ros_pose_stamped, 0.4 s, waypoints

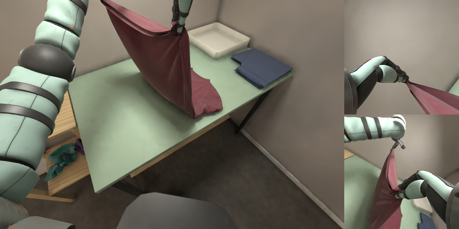R 495 56 401, 12 23 -97, 89 41 21, 0, tips 11 34 106, 19 44 106, 6 47 107. L 755 373 402, 37 29 -88, -78 -43 -46, 0, tips 10 -40 104, 18 -38 104, 3 -43 107. Base. Camera 148 14 540, 57 11 -81, 15 -99 -2
right_pose: {position: {x: 0.4954, y: 0.0562, z: 0.4008}, orientation: {x: -0.528, y: -0.839, z: -0.131, w: 0.011}}
right_gripper: {position: 0.0000}
right_thumb: {thumb_x: 0.0112, thumb_y: 0.0336, thumb_z: 0.1058}
right_index: {index_x: 0.0187, index_y: 0.0444, index_z: 0.1061}
right_middle: {middle_x: 0.0060, middle_y: 0.0466, middle_z: 0.1068}
left_pose: {position: {x: 0.7552, y: 0.3734, z: 0.4017}, orientation: {x: -0.840, y: 0.486, z: -0.089, w: 0.224}}
left_gripper: {position: 0.0000}
left_thumb: {thumb_x: 0.0098, thumb_y: -0.0400, thumb_z: 0.1042}
left_index: {index_x: 0.0180, index_y: -0.0379, index_z: 0.1040}
left_middle: {middle_x: 0.0034, middle_y: -0.0430, middle_z: 0.1070}
base: {forward: 0.0000, left: 0.0000, turn_left: 0.000}

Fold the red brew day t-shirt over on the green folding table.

right_pose: {position: {x: 0.4759, y: 0.0739, z: 0.3777}, orientation: {x: -0.532, y: -0.838, z: -0.124, w: 0.008}}
right_thumb: {thumb_x: 0.0172, thumb_y: 0.0716, thumb_z: 0.0862}
right_index: {index_x: 0.0150, index_y: 0.0209, index_z: 0.0931}
right_middle: {middle_x: 0.0040, middle_y: 0.0314, middle_z: 0.0985}
left_pose: {position: {x: 0.7365, y: 0.3892, z: 0.3781}, orientation: {x: -0.841, y: 0.489, z: -0.087, w: 0.214}}
left_gripper: {position: 0.0003}
left_thumb: {thumb_x: 0.0169, thumb_y: -0.0723, thumb_z: 0.0860}
left_index: {index_x: 0.0144, index_y: -0.0194, index_z: 0.0932}
left_middle: {middle_x: 0.0044, middle_y: -0.0290, middle_z: 0.0987}
base: {forward: -0.0002, left: 0.0001, turn_left: 0.000}
